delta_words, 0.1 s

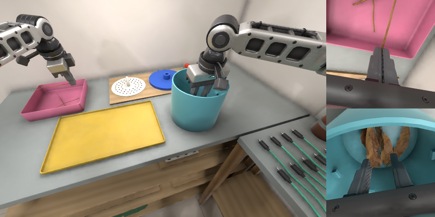R 122 289 368, -5 98 17, -96 0 -29, 32. L -375 298 478, -6 98 21, -39 -22 89, 1. Base. Head -10 43. Camera 1250, 0 69 73, 100 0 0

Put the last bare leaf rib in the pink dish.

R left 1 tipaway 0 L left 7 down 38 away 6 tipaway 1 cw 1 tipleft 1 close 1 B500500500
